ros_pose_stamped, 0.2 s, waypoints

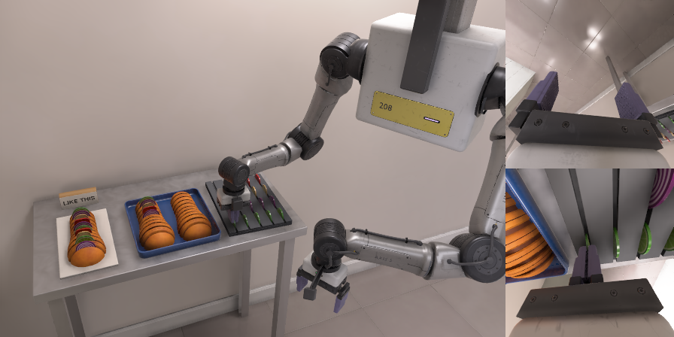R 295 -416 46, 0 0 -100, -85 53 0, 2. L 450 -3 106, 0 0 -100, 0 -100 0, 94. Camera 1164 311 917, -68 -51 -52, -62 78 4
right_pose: {position: {x: 0.2953, y: -0.4157, z: 0.0465}, orientation: {x: -0.485, y: 0.874, z: -0.002, w: 0.001}}
right_gripper: {position: 0.0016}
left_pose: {position: {x: 0.4498, y: -0.0030, z: 0.1062}, orientation: {x: -1.000, y: 0.000, z: 0.000, w: 0.000}}
left_gripper: {position: 0.0940}

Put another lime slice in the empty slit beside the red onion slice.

right_pose: {position: {x: 0.3000, y: -0.4220, z: 0.0674}, orientation: {x: -0.512, y: 0.859, z: -0.002, w: 0.001}}
right_gripper: {position: 0.0035}
left_pose: {position: {x: 0.4500, y: -0.0032, z: 0.1063}, orientation: {x: -1.000, y: 0.000, z: 0.000, w: 0.000}}
